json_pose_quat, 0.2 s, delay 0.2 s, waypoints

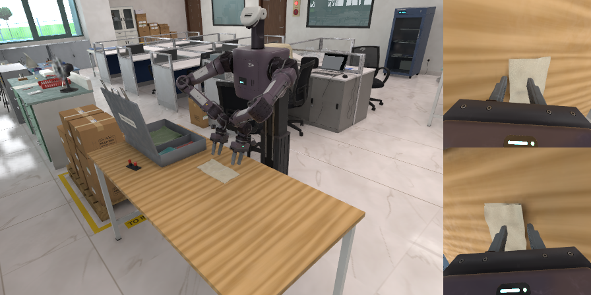R 295 -119 868, 35 0 -94, -94 0 -35, 40. L 290 55 867, 35 0 -94, 94 0 35, 40. Base. Camera 1232 1124 1674, -56 -70 -44, -77 64 -5
{"right": {"position": [0.295, -0.119, 0.868], "rotation": [0.127, -0.696, 0.695, -0.124], "gripper": 0.040}, "left": {"position": [0.290, 0.055, 0.867], "rotation": [0.124, 0.696, 0.696, 0.126], "gripper": 0.040}, "base": [0.000, 0.000, 0.000]}

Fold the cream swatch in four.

{"right": {"position": [0.296, -0.120, 0.877], "rotation": [0.111, -0.700, 0.697, -0.112]}, "left": {"position": [0.290, 0.055, 0.876], "rotation": [0.111, 0.698, 0.699, 0.111]}}
